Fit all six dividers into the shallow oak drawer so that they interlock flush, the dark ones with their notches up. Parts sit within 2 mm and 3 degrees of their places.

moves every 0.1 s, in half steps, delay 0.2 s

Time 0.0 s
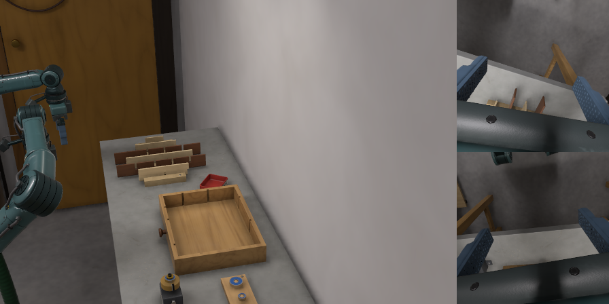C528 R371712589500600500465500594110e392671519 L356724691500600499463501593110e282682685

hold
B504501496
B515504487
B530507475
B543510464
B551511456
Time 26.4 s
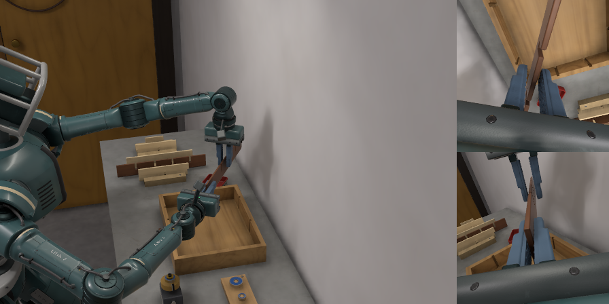C528 R485722609532500595595500468006e427720494 L494723637500600500405500531016e425687658

L500500500
hold
R497500501500500500500
hold
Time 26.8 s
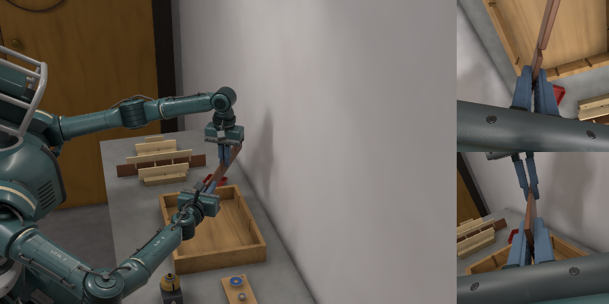C528 R485722608533500595595500467006e427720494 L494723637500600500405500531005e425687658

hold
hold
R500500500500500500514
hold
hold
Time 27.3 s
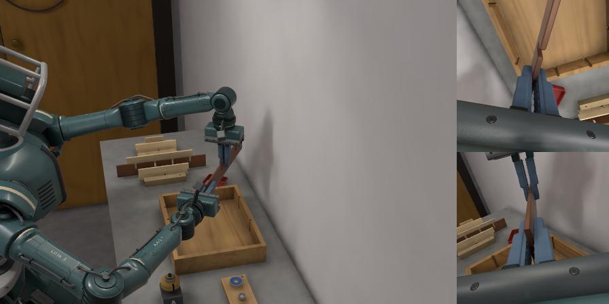C528 R485722608533500594594500467006e427720494 L494723637500600500405500532005e425687658

hold
R497500492500500500510
R494500480
R486498456
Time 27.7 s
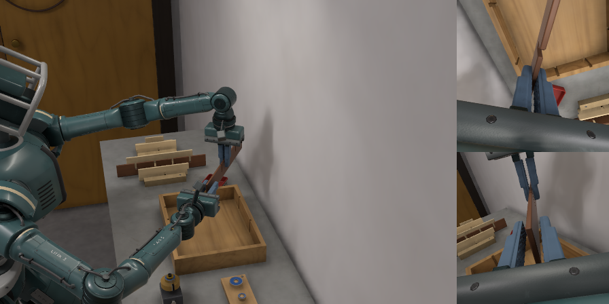C528 R485722608533500594594500467024e427720494 L494723637500600500405500531005e425687658

R475498426
R473500421
R482500445e470492457
R491500463 L499510497500496500500
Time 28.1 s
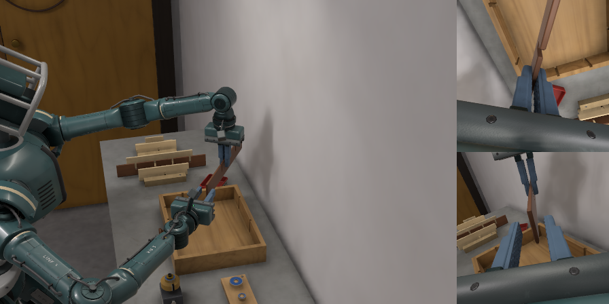C528 R481722596533500594594500467030e422719485 L494723637500600500405500531005e425687658

R499500464 L496526489500488500500
R507500443 L491548472500474500500
R512500410 L486570456500460500500
R514502387 L484582446502450501500
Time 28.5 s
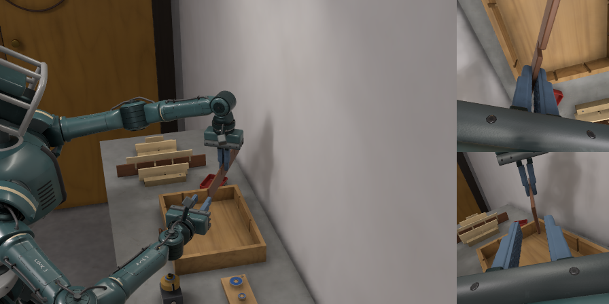C528 R479721587533500594594500467030e416718477 L494727635500600500403500525005e425689659

R515502379 L484586441502446501500
R514500383 L484574450501454498500
R514500383e460480468 L489558468501468498500
R513500384e466476473 L494534484500482500500
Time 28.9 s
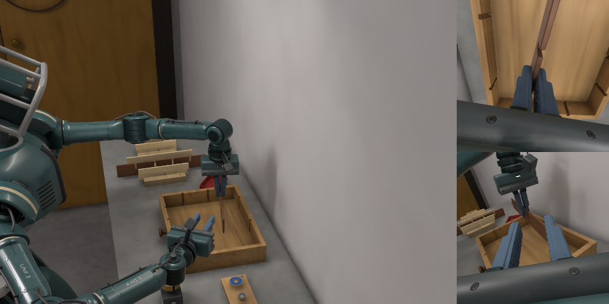C528 R482722562533500594594500467030e406716467 L490745623499600501401499488005e425700658

R514500381 L497514492
R514502381 L499502497
R514500381
R512500400
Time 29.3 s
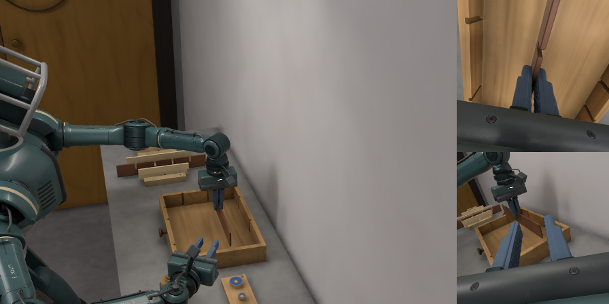C528 R485721536533500594594500467030e397712461 L488751619500600501403500477005e425705658

R509502434
R506500465
R502500487
hold
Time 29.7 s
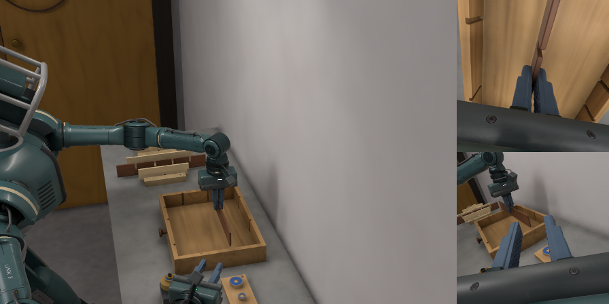C528 R487722517533500594594500467030e395711460 L489751619500600501403500477005e425705658

hold
hold
L502504501497500501500
L502508501
L500510500
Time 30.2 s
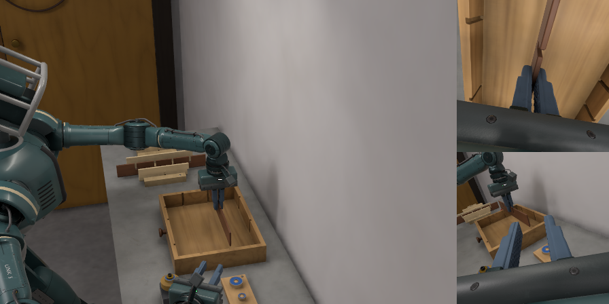C528 R487722516533500594594500467030e395711460 L489751619499600501403500477005e425705658

L500512500
L500518500
L502524501
L502532501
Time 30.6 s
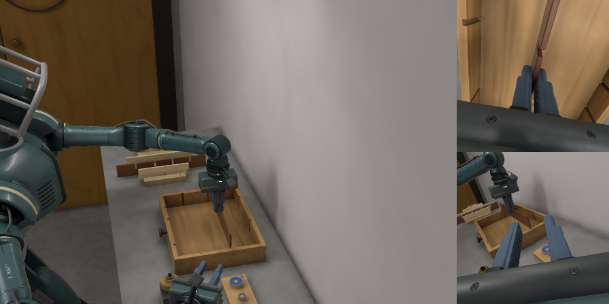C528 R487722516533500594594500467030e395711460 L489754619499600500403499477005e425706657

L500538500e496510505
L500540500e496512505
L502534501
L502526501
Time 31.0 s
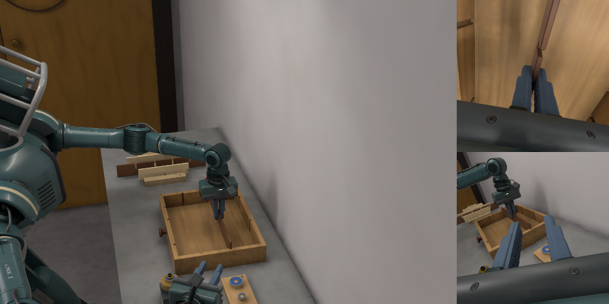C528 R487722516533500594594500467030e395711460 L489761619499600500403499477006e425709657

L502518501
L502510501
hold
hold
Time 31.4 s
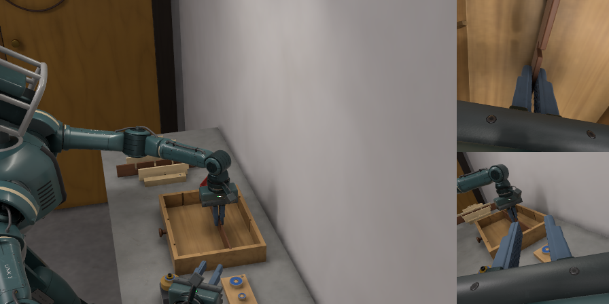C528 R487721516533500594594500467030e395711460 L489766619499600500403499477005e424712657

L502504501498500499513
hold
hold
R500498500
L498490499500500500512
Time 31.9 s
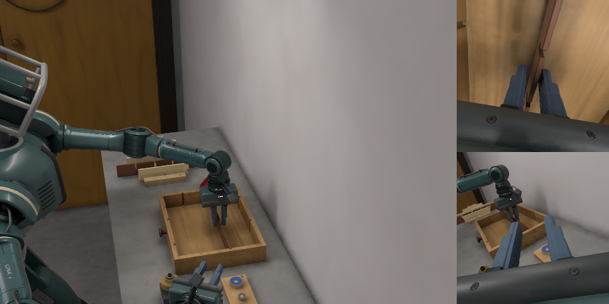C528 R487722516533500594594500467030e395711460 L489766620499600499403499477018e424712657

L498476499
L500456500
L500438500
L496436509500504500500
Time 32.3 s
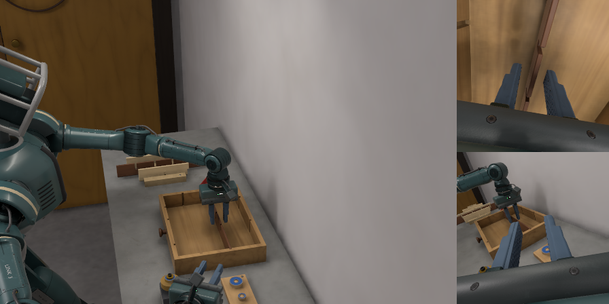C528 R487721516533500594594500467030e395711460 L489763619499600499403499477030e424711658

L486450524500512500500
L471470553500524500500
L455488585500540500500e465504596
L443498606502550501500e450508611
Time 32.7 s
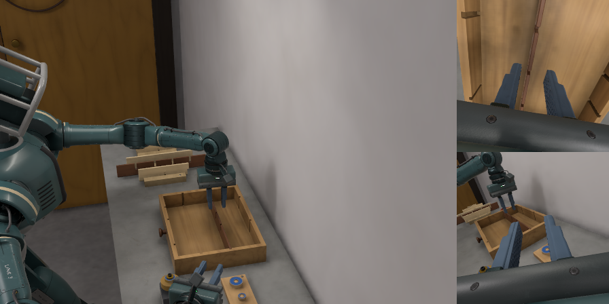C528 R487721516533500594594500467030e395711460 L487751623500600499401500483030e424706661

L438502612502554501500e439506610
L438502612502554501500e435504600
L439502610501552503500e429502590
L438502612499552502500e423500583
